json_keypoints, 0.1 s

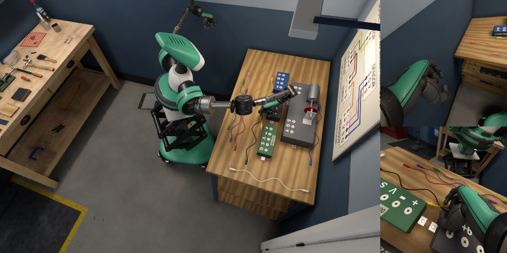R 495 -372 49, -20 -31 -93, -83 55 -1, 9, tips 17 30 107, 18 64 108, 6 43 74, -10 40 66, -21 39 60. L 423 392 218, 0 -34 -94, -100 -8 3, 9, tips 17 -30 106, 18 -64 108, 6 -43 74, -10 -40 66, -22 -39 60. Base. Camera -97 -999 1347, 7 50 -86, 94 -33 -11
{"right": {"points": [519.1, -334.6, 160.2, 506.9, -380.1, 48.9, 483.0, -364.2, 48.7], "thumb": [17.4, 30.1, 106.8], "index": [17.7, 64.2, 108.0], "middle": [6.1, 43.4, 74.2], "ring": [-9.8, 40.2, 66.3], "little": [-21.4, 39.0, 60.0]}, "left": {"points": [422.7, 433.0, 330.6, 408.5, 391.0, 218.2, 437.4, 393.4, 217.4], "thumb": [17.2, -29.8, 106.1], "index": [17.9, -64.3, 107.6], "middle": [6.3, -43.3, 74.4], "ring": [-9.8, -40.1, 66.1], "little": [-21.7, -39.0, 59.6]}, "base": [0.0, 0.0, 0.000]}

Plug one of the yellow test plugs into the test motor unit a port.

{"right": {"points": [512.2, -336.8, 152.8, 500.1, -382.4, 41.5, 475.8, -366.2, 41.3], "thumb": [17.3, 30.2, 106.8], "index": [17.5, 63.6, 108.1], "middle": [5.8, 43.5, 74.5], "ring": [-9.9, 40.6, 66.5], "little": [-20.8, 38.5, 59.4]}, "left": {"points": [422.7, 433.0, 330.6, 408.4, 391.0, 218.2, 437.5, 393.3, 217.4], "thumb": [17.3, -30.2, 106.3], "index": [17.9, -64.4, 107.7], "middle": [6.2, -43.4, 74.9], "ring": [-9.9, -40.1, 65.7], "little": [-20.9, -39.0, 59.7]}, "base": [0.0, -0.1, 0.000]}
